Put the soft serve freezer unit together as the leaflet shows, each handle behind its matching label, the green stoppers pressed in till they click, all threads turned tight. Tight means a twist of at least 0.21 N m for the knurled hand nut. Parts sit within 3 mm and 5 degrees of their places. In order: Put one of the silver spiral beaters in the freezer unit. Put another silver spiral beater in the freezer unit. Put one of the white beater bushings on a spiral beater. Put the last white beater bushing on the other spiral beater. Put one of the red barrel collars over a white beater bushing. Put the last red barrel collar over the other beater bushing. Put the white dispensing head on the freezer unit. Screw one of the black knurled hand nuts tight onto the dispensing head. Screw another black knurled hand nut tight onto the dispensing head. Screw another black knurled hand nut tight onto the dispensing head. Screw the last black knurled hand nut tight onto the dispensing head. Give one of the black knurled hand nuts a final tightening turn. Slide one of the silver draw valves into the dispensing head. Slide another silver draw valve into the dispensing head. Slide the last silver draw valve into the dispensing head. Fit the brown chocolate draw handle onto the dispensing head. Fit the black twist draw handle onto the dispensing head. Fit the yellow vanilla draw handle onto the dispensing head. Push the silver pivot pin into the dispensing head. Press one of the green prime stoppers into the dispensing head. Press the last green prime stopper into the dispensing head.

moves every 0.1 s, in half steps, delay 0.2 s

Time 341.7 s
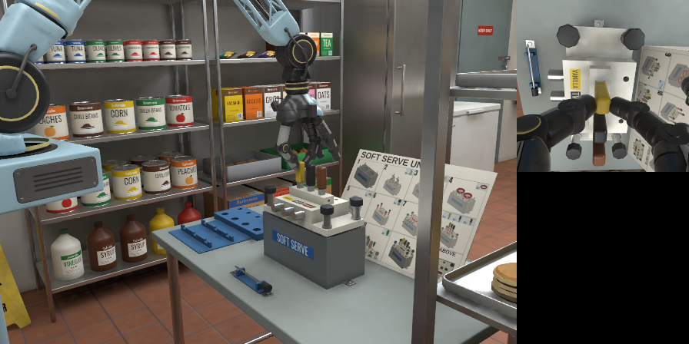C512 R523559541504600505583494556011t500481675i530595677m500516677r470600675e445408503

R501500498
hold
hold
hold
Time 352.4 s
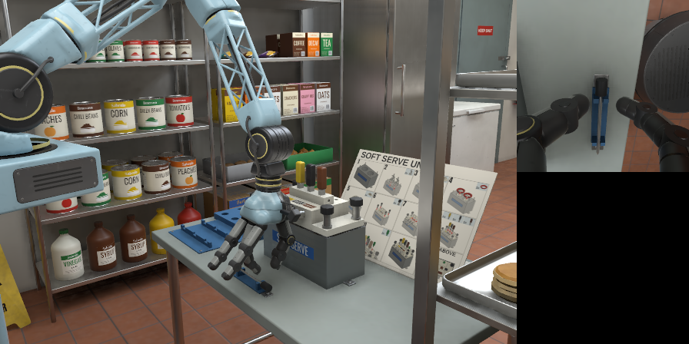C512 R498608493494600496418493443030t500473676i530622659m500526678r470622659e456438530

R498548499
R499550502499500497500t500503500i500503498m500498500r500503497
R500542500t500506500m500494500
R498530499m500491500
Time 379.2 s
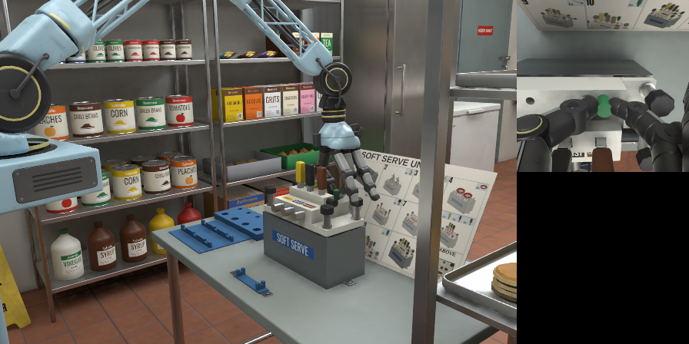C512 R545576530504600496554494416008t500484674i530602674m500515677r470595676e457430522

hold
R503522499
hold
R503520499t500515494i500504498m500475488
R503514499t500503499i500501500m500495499
R501508498t500499500m500499500
Rm500499500
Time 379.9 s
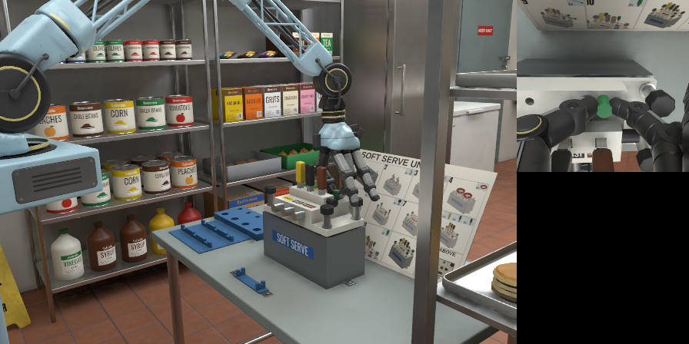C512 R545577530504600496554494416009t500483673i530602674m500516677r470595676e457430522

Rm500499500
Rt500500499m500499500
Rt500496500i500506497m500504499r500505497
Rt500492502i500513491m500506500r500516491
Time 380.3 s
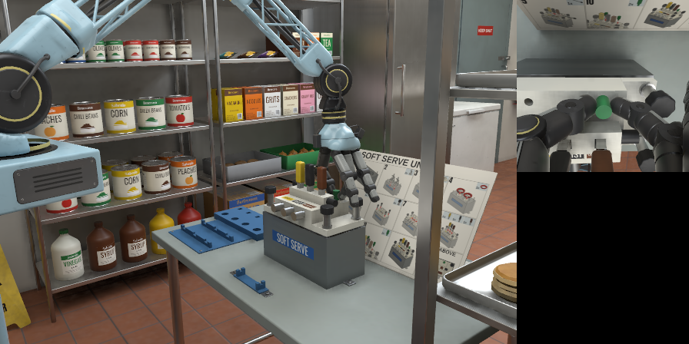C512 R545577530504600496554494416014t500481674i530600675m500518678r470595676e457430522

R499496502500498500500t500490502i500517488m500507500r500517491
R495480507500492500500t500489503i500512492m500504501r500516490
R483468528500484500500i500512491r500514490
R462470565500470500500t500499501i500508493r500512491
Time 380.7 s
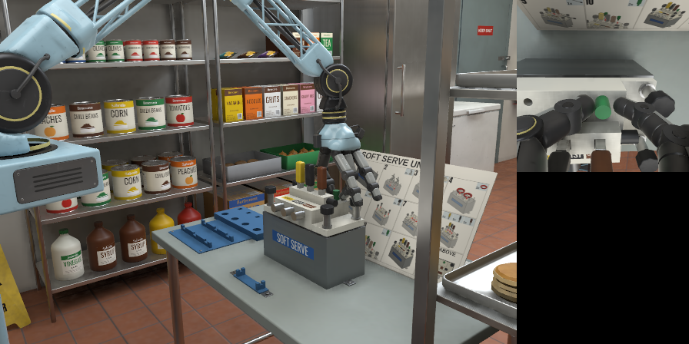C512 R545577530504600496554495416024t500477674i530611668m500523677r470608669e457430522

R442482600499458502500t500502500i500505496m500498500
R427494622497450501500t500503500i500505496m500491498r500504497
R421496626499446502500m500482496
R428492620500442500500m500495499
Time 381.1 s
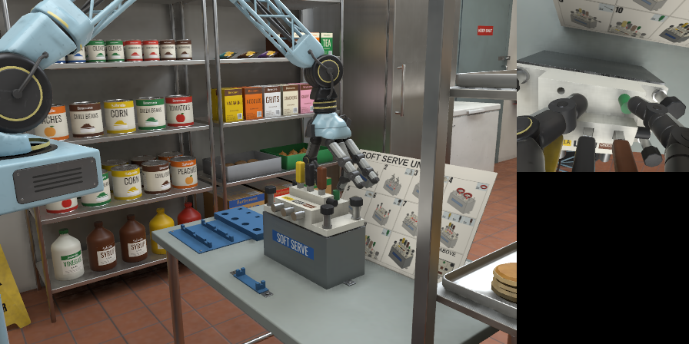C512 R540571541505600497569494428045t500471676i530621660m500539681r470623658e451426523

R432498615500440500500i500502498m500500501r500501499
R431514617500434500500m500501501
R433534611500428500500m500501500
R443562598500424500500i500503497r500502498
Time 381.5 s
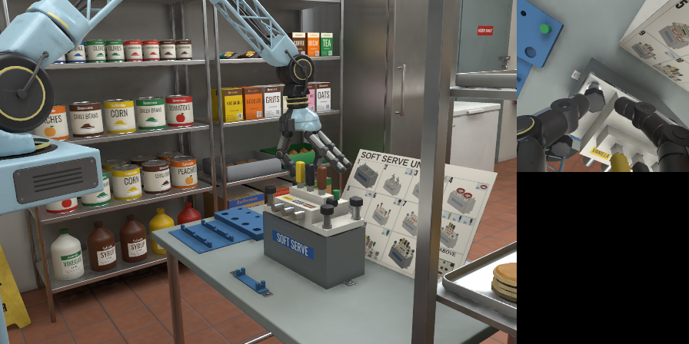C512 R525570566506600498592494462027t500473676i530623659m500524678r470623658e442425529

R453588582500422500500
R463612561500426500500
R478618541502434501500
R488612519502448501500r500503497
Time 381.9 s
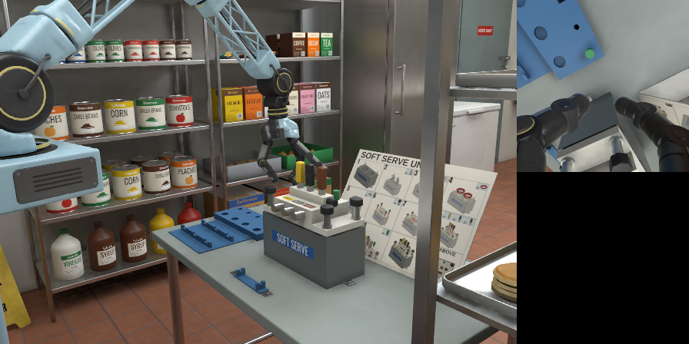C512 R512582587506600500599494514028t500473676i530623659m500524678r470623659e443432536

R496590509502462501500
R497564501503476499500
R501538498503486499500
R501516498
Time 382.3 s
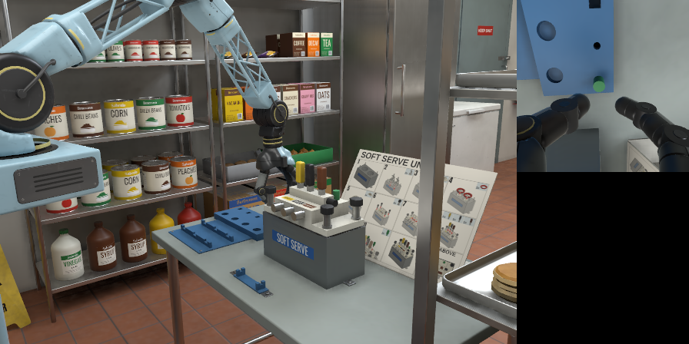C512 R509604593505600502586495551028t500473676i530623659m500524678r470623659e451446540

hold
hold
R501500498500500500500
hold
hold
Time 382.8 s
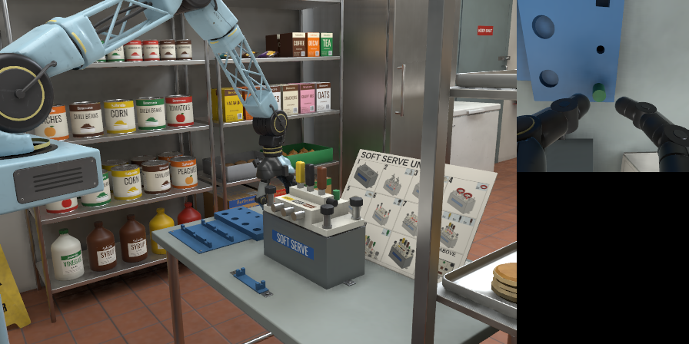C512 R509609593505600503582494557028t500473676i530623659m500524678r470622659e454449540

hold
R501500498
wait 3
R497516501
R496532500t500502500i500502498m500498500r500502498
R496536500502500501500t500505500m500495500
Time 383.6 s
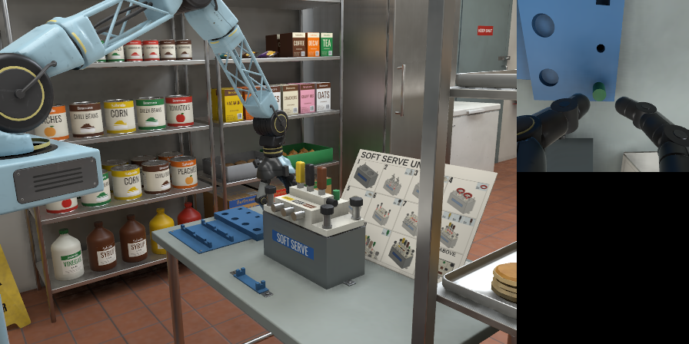C512 R509609593505600503582494557028t500473676i530623659m500524678r470622659e454449540

R497526501t500508500m500492500
R498514499t500505500m500495500
Rt500505500m500495500
R500500500t500501500m500499500
